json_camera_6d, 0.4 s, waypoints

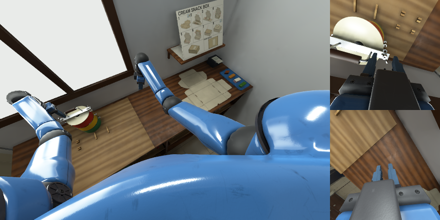R -177 -173 805, -21 48 85, -6 -88 48, 20. L -696 54 723, 1 49 87, -78 55 -30, 45. Base. Camera 893, 0 -49 -87
{"right": {"position": [-0.177, -0.173, 0.805], "rotation": [-0.975, -0.053, -0.214, -0.058, -0.876, 0.480], "gripper": 0.020}, "left": {"position": [-0.696, 0.054, 0.723], "rotation": [0.624, 0.677, -0.389, -0.781, 0.545, -0.304], "gripper": 0.045}, "base": [0.000, 0.000, 0.000]}

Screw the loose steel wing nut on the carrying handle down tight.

{"right": {"position": [-0.177, -0.173, 0.805], "rotation": [-0.975, -0.053, -0.214, -0.058, -0.876, 0.480], "gripper": 0.020}, "left": {"position": [-0.696, 0.054, 0.723], "rotation": [0.624, 0.678, -0.390, -0.782, 0.545, -0.304], "gripper": 0.010}, "base": [0.000, 0.000, 0.000]}
